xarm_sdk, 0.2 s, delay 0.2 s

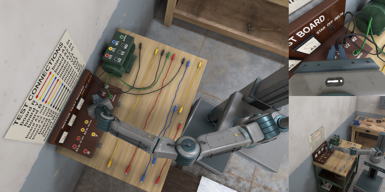R 297 -747 91, -39 -61 -69, -84 54 0, 11. Base. Camera 440 -411 1171, -25 -12 -96, -49 87 2
arm.set_servo_cartesian([296.7, -747.0, 90.8, 179.7, -46.0, -122.2])
arm.set_gripper_position(86)
base.move(0.0, 0.0, 0.0)

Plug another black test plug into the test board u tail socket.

arm.set_servo_cartesian([296.3, -746.8, 68.8, 179.6, -46.0, -122.1])
arm.set_gripper_position(46)
base.move(0.2, 0.0, 0.0)
